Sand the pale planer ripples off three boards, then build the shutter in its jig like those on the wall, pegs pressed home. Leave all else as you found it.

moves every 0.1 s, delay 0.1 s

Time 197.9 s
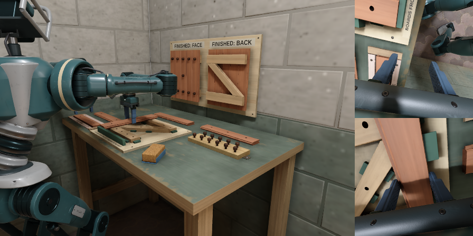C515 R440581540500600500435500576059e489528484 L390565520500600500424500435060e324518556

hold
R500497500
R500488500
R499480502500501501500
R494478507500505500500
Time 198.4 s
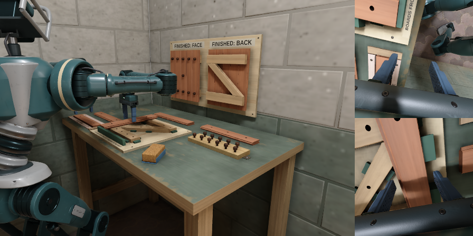C515 R439576541500600500436500577072e488526485 L390565520500600500424500435060e323518556

R489481512500511500500
R485487518500515500500e490492523 Le500500500
R483495521500518500500e488493525
R481500522500519500500
R481501522500519500500
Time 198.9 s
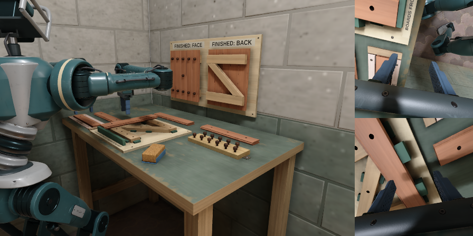C515 R431571550500600500460500591072e483523497 L390565520500600500424500435060e324518556

R481500523500518500500
R480500523500518500500
R480500522500519500500
R481500522500519500500
R481500522501519500500
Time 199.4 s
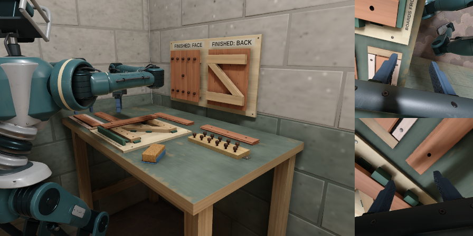C515 R421571561500600499490501600072e475523508 L390565520500600500424500435060e324518556

R481500523501519500500
R481500522500518500500
R480500522500518500500
R480500522501519500500
R481500523501519500500
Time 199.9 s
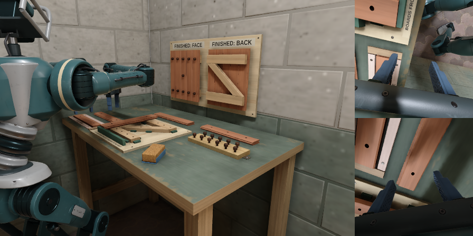C515 R410571574500600500529500596072e461522521 L390565520500600500424500435060e324518556

R481500523500518500500
R481500522500518500500
R481501522501519500500
R481501522501519500500
R481500521500518500500
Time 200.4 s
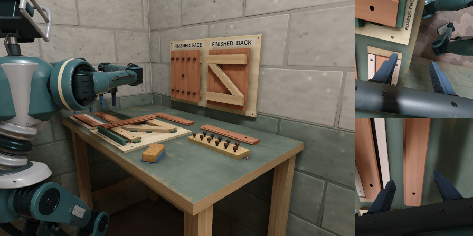C515 R400571585500600500558500582072e449522527 L390565520500600500424500435060e324518556

R482500520500517500500
R486500516500513500500
R491500511501509500500
R496500505
hold
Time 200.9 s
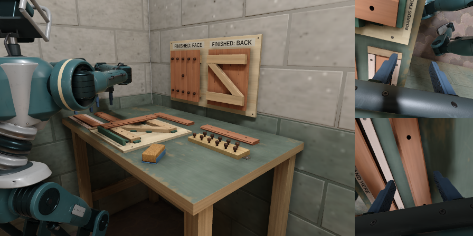C515 R393571594500600500576500565072e435522532 L390565520500600500424500435060e324518556

R500500500500500500500
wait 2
B499499500
B496494500
B490487500
B484479501
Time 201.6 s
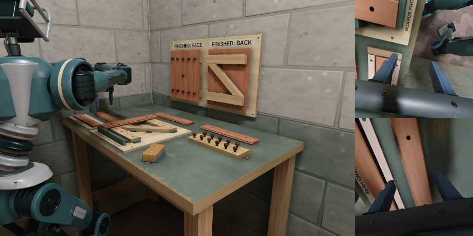C515 R394571592500600500576500565072e437522530 L391565519500600500424500435060e326518553

B480476501
B482478500
B488486500
hold
hold
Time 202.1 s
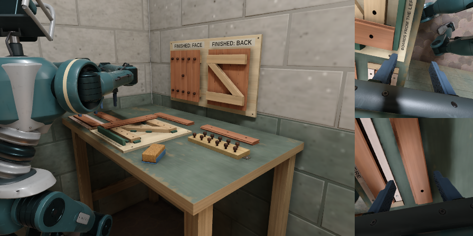C515 R402571582500600500576500565072e444522521 L399565508500600500424500435060e333518544

hold
hold
hold
hold
R498506504
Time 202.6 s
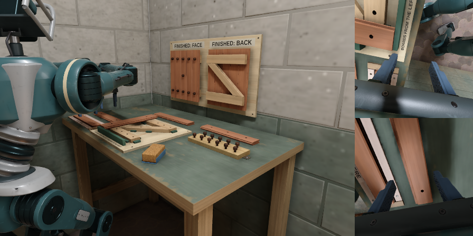C515 R402571582500600500576500565072e444522521 L399565509500600500424500435060e332518544

R496514508
R493522511
R493525512
R495525509
R497523505
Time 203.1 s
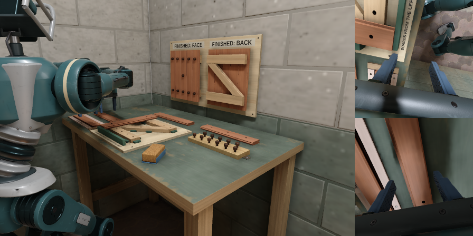C515 R399581587500600500576500565072e436527523 L399565509500600500424500435060e332518544

R499520502
R499516501
R500509500
R500503500
hold
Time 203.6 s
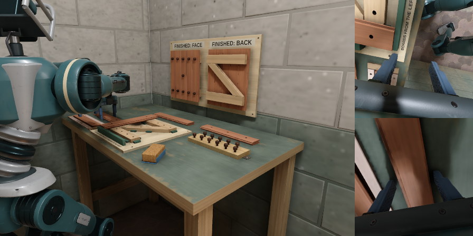C515 R398589588500600500576500565072e434530523 L399565509500600500424500435060e333518544

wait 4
R500499500
hold
hold
hold
R500500500500500500460
R500500500500500500460
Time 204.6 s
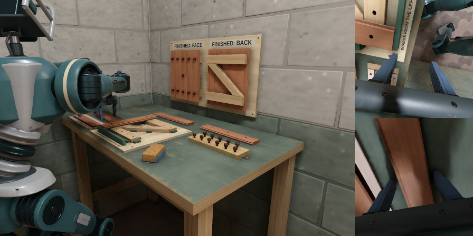C515 R398588588500600500576500565072e434530523 L399565509500600500424500435060e332518544

R500500500500500500460
R500500500500500500460
R500500500500500500490
R500500500500500500490
R500494500500499500490 L497500501
R500484500 L491500502
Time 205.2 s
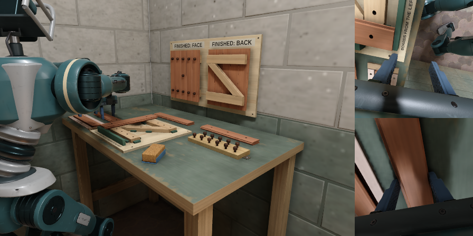C515 R398588588500600500576500565055e435530523 L399565509500600500424500435060e332518544

R501470499500500500500 L486500502
R504458496 L486500502
R509458492500496500500 L490500502
R514472487500489500500 L495500501
R519485484499484500500
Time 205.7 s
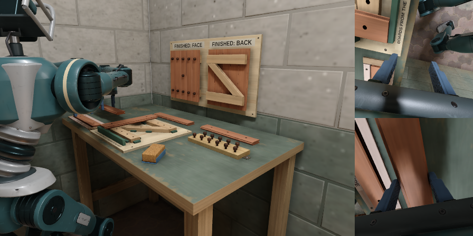C515 R401571586500600501573499569055e442521522 L393565510500600500424500435060e326519546

R522493481499482500500
R523497478500481501500
R524499477500481500500
R525500477500481500500
R525500477499481500500
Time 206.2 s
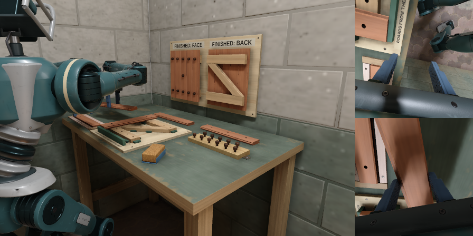C515 R413568574500600501545499589055e461521515 L393565510500600500424500435060e326519546

R526500476499481500500
R525499477500481500500
R525499477500481500500
R525499477499481500500
R526500476499481500500
